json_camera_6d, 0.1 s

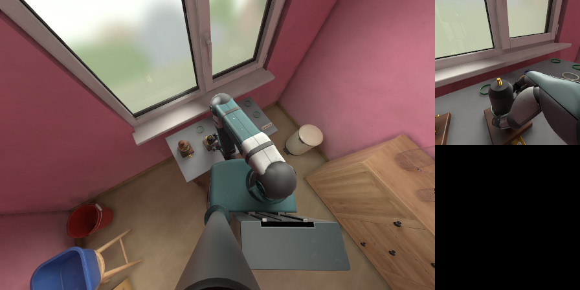R -45 -32 1041, -69 6 72, 28 -89 35, 36, tips 16 12 124, 15 82 126, 6 44 72. Camera 1023, 0 -36 -93
{"arm": {"position": [-0.045, -0.032, 1.041], "rotation": [-0.662, -0.444, -0.604, 0.284, -0.894, 0.347], "gripper": 0.036, "thumb": [0.016, 0.012, 0.124], "index": [0.015, 0.082, 0.126], "middle": [0.006, 0.044, 0.072]}}

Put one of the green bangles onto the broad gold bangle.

{"arm": {"position": [-0.045, -0.026, 1.058], "rotation": [-0.663, -0.444, -0.603, 0.284, -0.894, 0.347], "gripper": 0.034, "thumb": [0.016, 0.014, 0.124], "index": [0.015, 0.080, 0.126], "middle": [0.006, 0.044, 0.071]}}
